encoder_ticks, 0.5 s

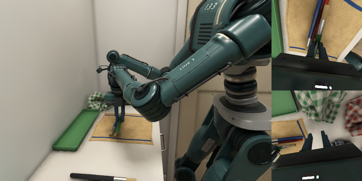R joints 31 6 -8 85 10 -115 3, 501 -222 867, -1 0 -100, 9 -100 0, 30. L joints 50 8 -70 82 48 -96 -20, 432 -9 834, 0 1 -100, -100 -9 0, 14. Torso joints 448. Base. Camera 278 697 1208, 11 -94 -32, -99 -12 0
2397,2116,1954,3014,2162,737,2087,30,2612,2140,1257,2982,2596,959,1816,14,448,0,0,2048

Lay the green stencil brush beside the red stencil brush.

2397,2116,1954,3014,2162,737,2087,30,2605,2089,1227,2915,2581,1002,1766,10,449,0,0,2048
